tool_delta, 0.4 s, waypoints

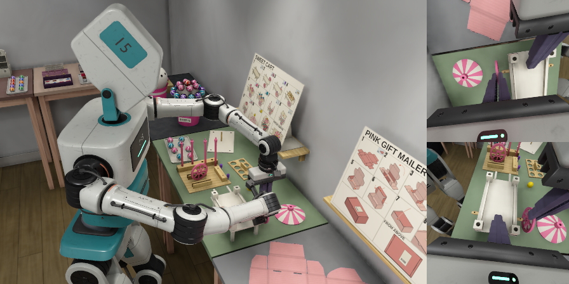R 116 975 1077, -24 76 61, 93 0 36, 0. L 199 960 1135, 0 100 0, -93 0 -36, 5. Base. Camera 1054, 0 52 85, 100 -1 0

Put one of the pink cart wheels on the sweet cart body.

R497500504500499500501 L499500506500500500495 B500500500
